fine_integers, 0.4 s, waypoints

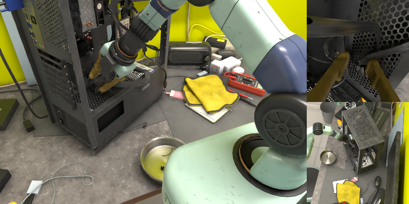R 479 185 184, 41 43 -80, -73 -37 -57, 32. Camera -61 265 564, 69 -32 -65, -39 -92 3
47893,18487,18411,-21868,12424,-1951,3164

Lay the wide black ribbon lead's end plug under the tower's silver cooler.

48426,18772,18943,-21866,12429,-1936,4598
